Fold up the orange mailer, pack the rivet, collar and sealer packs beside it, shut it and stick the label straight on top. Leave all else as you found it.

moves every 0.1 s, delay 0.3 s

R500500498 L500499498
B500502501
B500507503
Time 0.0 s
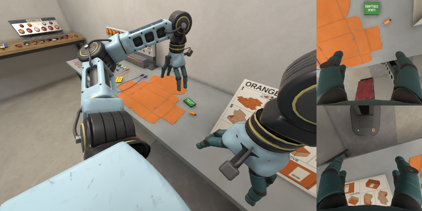C545 R537571272500600500446500584112t519434631i519566631m481566631r481434631e587528215 L515571364500600500554500416112t519566631i519434631m481434631r481566631e444538344 E557545

B499514505
R498499501 B499521507
B499528510
B498534512
B498539514
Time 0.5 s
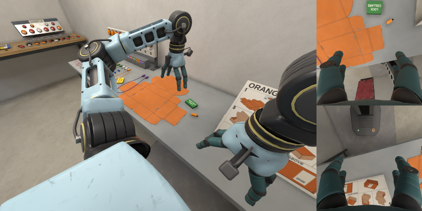C545 R537571272500600500446500584112t519434631i519566631m481566631r481434631e587528214 L514571364500600500554500416112t519566631i519434631m481434631r481566631e445538344 E557545

B497544516
R499500499 B497548518
B497552519
B497555521
B496558521
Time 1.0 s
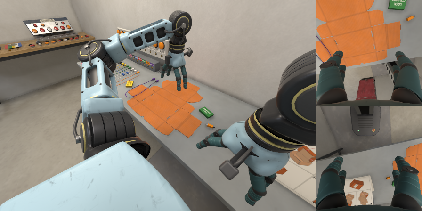C545 R537571272500600500446500584112t519434631i519566631m481566631r481434631e587528215 L514571364500600500554500416112t519566631i519434631m481434631r481566631e444538345 E557545

B496559522
B496560522
L499499498 B497560522
B497559521
B497557521
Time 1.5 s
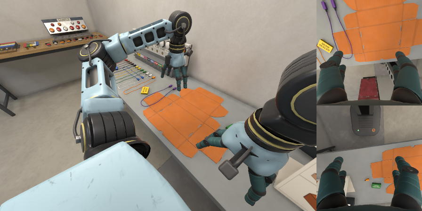C545 R537571272500600500446500584112t519434631i519566631m481566631r481434631e589528211 L515571364500600500554500416112t519566631i519434631m481434631r481566631e447538342 E557545

B496554520
B497551519
B497547517
B498542516
B498537514
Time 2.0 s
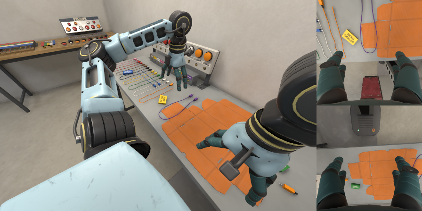C545 R538571271500600500446500584112t519434631i519566631m481566631r481434631e587528214 L515571364500600500554500416112t519566631i519434631m481434631r481566631e444538344 E557545

B498531511
B499525509
B499518507
B499512504
hold
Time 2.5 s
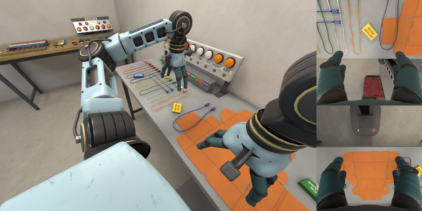C545 R538571271500600500446500584112t519434631i519566631m481566631r481434631e588528214 L515571364500600500554500416112t519566631i519434631m481434631r481566631e445538344 E557545

hold
hold
hold
hold
hold
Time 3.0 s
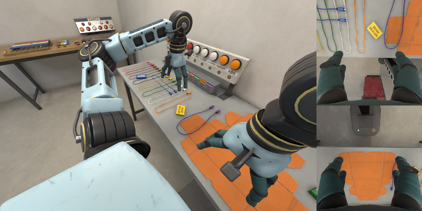C545 R538571272500600500446500584112t519434631i519566631m481566631r481434631e587528215 L515571364500600500554500416112t519566631i519434631m481434631r481566631e444538345 E557545

hold
hold
hold
E494501
E473504
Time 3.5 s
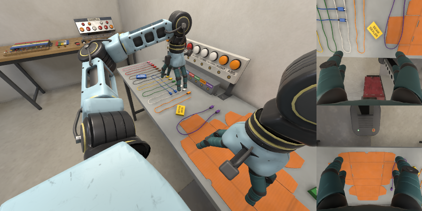C545 R538571272500600500446500584112t519434631i519566631m481566631r481434631e587528215 L515571364500600500554500416112t519566631i519434631m481434631r481566631e444538344 E557545

E442509
E409514
E383518
E369520
E369520
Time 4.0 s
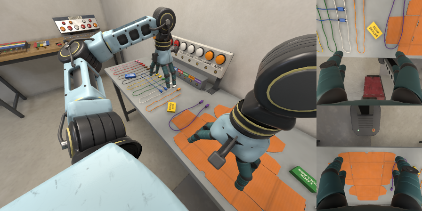C548 R525570282500600500426500567112t519434631i519566631m481566631r481434631e588528240 L478570365500600500574500433112t519566631i519434631m481434631r481566631e416538327 E542547

E385517
E413513
E449507
hold
hold
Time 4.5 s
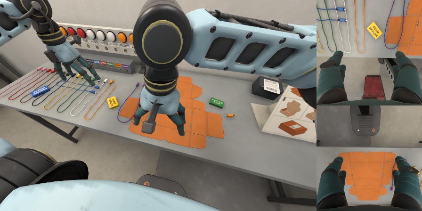C553 R492568290500600500401500514112t519434631i519566631m481566631r481434631e568526290 L407569333500600500599500486112t519566631i519434631m481434631r481566631e376536267 E508552

hold
hold
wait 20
R510507502500500501500t500507500i500493500m500493500r500507500 L510503500500490500500
R521516505500500502500t500512500i500488500m500488500r500512500 L520507502500479500500e502500508
R534526509500500504500t500511500i500489500m500489500r500511500 L534513504500466500500e504501514
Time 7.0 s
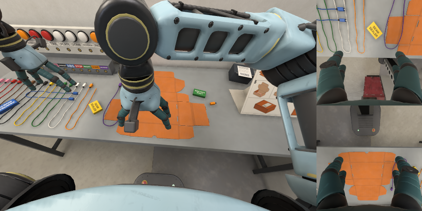C553 R487568290500600500400500506112t519434631i519566631m481566631r481434631e563526296 L399568326500600500600500494112t519566631i519434631m481434631r481566631e374536257 E504553

R543533511500500505500t500511499i500489499m500489499r500511499 L543516506500457500500e506498518
R547537513501500506500t500511500i500489500m500489500r500511500 L549519506500451500500
R549538513501500506500t500511494i500489496m500489496r500511496 L551520506500448500500
R550539513501500506500t500513487i500488489m500488489r500512489 L552521506501446500500
R550539513501500505500t500516483i500485484m500485484r500515484 L552522506501446500500
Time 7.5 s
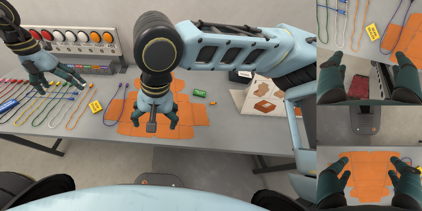C553 R498577293495600500400495506086t519450631i519551631m481551631r481449631e579534295 L410573327500600500595500532112t519566631i519434631m481434631r481566631e376535262 E504553

R550540513500500505500t500513486i500485484m500485484r500515484 L552523506501446499500
R551540513500500505500t500505494i500490490m500490490r500510490 L552524507501446499500
R551540513501500505500t500503499i500494498m500494498r500506498 L552525507501446499500
R549541513501501505500t500502498i500498497m500498497r500502497 L552525507500446499500
R542544511501501504500t500505497i500494497m500494497r500506497e531518461 L552526507500445499500
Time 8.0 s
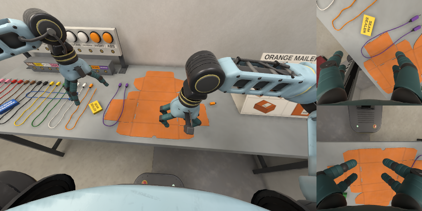C553 R519595300486599500401486506041t519472613i519529614m481529614r481471614e602547284 L432583331499600500541500591112t519566631i519434631m481434631r481566631e382529273 E504553

R533546509501500503500t500510494i500485492m500485492r500515492e521514470 L552528507500445499500
R520542505501500502500t500501499i500498499m500498499r500502499e512514481 L551530507501445500500
R511534502t500496501i500504500m500504500r500496500e506511490 L551531507501446500500
R504522500 L551531507501446499500
L551532507501446499500
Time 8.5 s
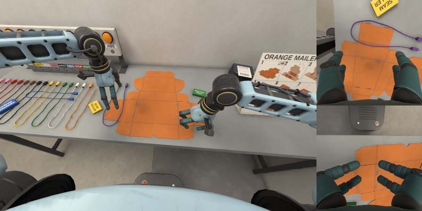C553 R534611304480598501402480506024t519479609i519519609m481519609r481481609e614555269 L451593334499600499473501596112t519566631i519434631m481434631r481566631e395524287 E504553

L551532507501446499500
L550533507501446499500
Ri500501500m500501500r500499500 L546535507501451499500
L539536506501458500500
L526535504501471500500
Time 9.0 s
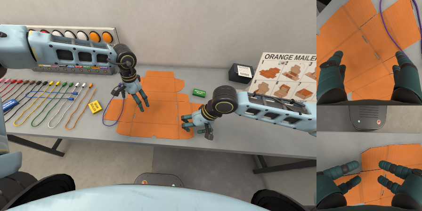C553 R536618305479598502402479506036t519474611i519526611m481526611r481474611e614556268 L472606337499600499414500551112t519566631i519434631m481434631r481566631e415524298 E504553

L513531502
L504526501e512510506
L500520500
L499512500
hold
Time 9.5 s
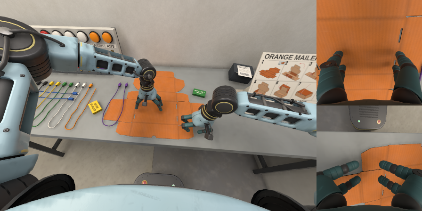C553 R536618305479598502402479506037t519474611i519526611m481526611r481474611e614556268 L484620339499600499400499507112t519566631i519434631m481434631r481566631e427529304 E504553

hold
L498508500500500500500
hold
Lt500498501r500498501
hold
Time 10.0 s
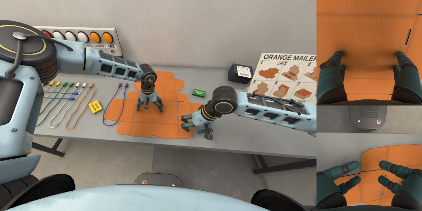C553 R536618305479598502402479506037t519474611i519526611m481526611r481474611e614557269 L485623340500600500400500506112t519567631i519434631m481434631r481567631e428530305 E504553

hold
hold
R499499501 Lr500497501
Lt500497501
Li500501501m500501501
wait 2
R499512500
R499523500
R497525500 Li500502500m500502500
R495519501 Lr500497501
R491511501 Lr500497502
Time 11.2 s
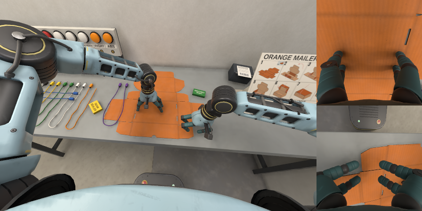C553 R535621305479598502402479506037t519474611i519526611m481526611r481474611e614558270 L485623340500600500400500506112t519566631i519433631m481433631r481566631e428530305 E504553

R488505501 Li500502501m500502501
R490502501 Lt500497502
R493499501 Lr500496502
R495497500 Li500502501
R495494500
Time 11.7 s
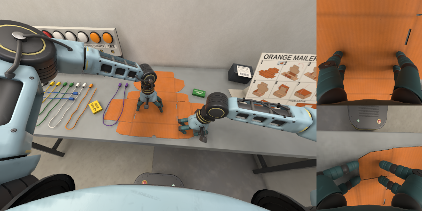C553 R533626306480598502402479506037t519474611i519526611m481526611r481474611e612560272 L485623340500600500400500506112t519567631i519434631m481434631r481567631e428530305 E504553

R495490500 Lt500496502r500495502
R494487501t500501499 Lt500495501
R493484501t500501500i500499500m500499500r500501500
R491482501t500503499i500496499m500496499r500504499 Lr500494502
R489482501t500505498i500494497m500494497r500507497
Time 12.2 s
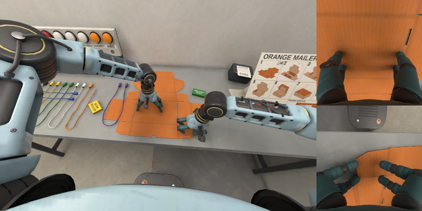C553 R532624306480598502402479506038t519473612i519526611m481526611r481472612e611559273 L484622340500600500400500506112t519567631i519434631m481434631r481567631e427530305 E504553

R486482501t500504498i500496498m500496498r500506497
R484483502t500504498 Lt500495502r500494501
R484485502
R494486501t500502499i500501500m500501500r500504499
R506490500t500501500i500502501m500502501r500502500 Lr500494502
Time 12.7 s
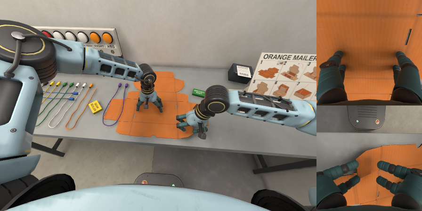C553 R529617306480598502402480506033t519473611i519522609m481522609r481473611e609557276 L484623340500600501400500506112t518567631i519434631m481434631r481567631e427530305 E504553

R519505499t500501500i500500499m500500499r500502499
R525522498t500499500i500504502m500504502r500498500
R521536499
R512540499r500498501e503511492
R500532500e497509502 Lt501495502r500495503
